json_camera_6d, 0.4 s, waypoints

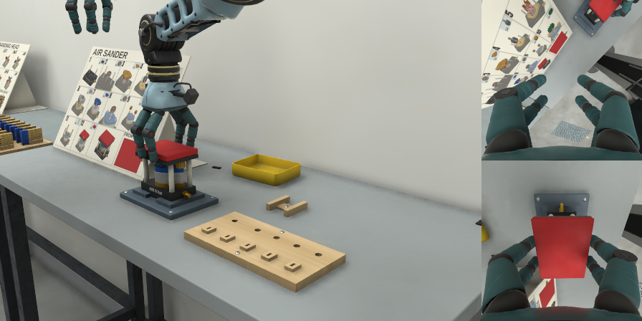R -144 -23 999, 0 96 28, -70 20 -68, 69, tips 18 -41 131, 19 44 131, -19 44 131, -19 -42 131. L -317 -287 1093, 1 96 29, -13 29 -95, 44, tips 19 30 131, 19 -30 131, -19 -31 131, -19 30 131. Base. Camera 1258, -1 -96 -29
{"right": {"position": [-0.144, -0.023, 0.999], "rotation": [0.711, 0.203, -0.673, -0.703, 0.199, -0.683], "gripper": 0.069, "thumb": [0.018, -0.041, 0.131], "index": [0.019, 0.044, 0.131], "middle": [-0.019, 0.044, 0.131], "ring": [-0.019, -0.042, 0.131]}, "left": {"position": [-0.317, -0.287, 1.093], "rotation": [0.991, 0.033, -0.130, -0.134, 0.292, -0.947], "gripper": 0.044, "thumb": [0.019, 0.030, 0.131], "index": [0.019, -0.030, 0.131], "middle": [-0.019, -0.031, 0.131], "ring": [-0.019, 0.030, 0.131]}, "base": [0.000, 0.000, 0.000]}

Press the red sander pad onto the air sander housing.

{"right": {"position": [-0.144, -0.025, 0.998], "rotation": [0.712, 0.199, -0.674, -0.703, 0.193, -0.685], "gripper": 0.054, "thumb": [0.018, -0.012, 0.124], "index": [0.019, -0.002, 0.118], "middle": [-0.019, -0.001, 0.119], "ring": [-0.019, 0.001, 0.119]}, "left": {"position": [-0.316, -0.287, 1.095], "rotation": [0.991, 0.034, -0.130, -0.134, 0.292, -0.947], "gripper": 0.044, "thumb": [0.019, 0.030, 0.131], "index": [0.019, -0.030, 0.131], "middle": [-0.019, -0.031, 0.131], "ring": [-0.019, 0.030, 0.131]}, "base": [0.000, 0.000, 0.000]}
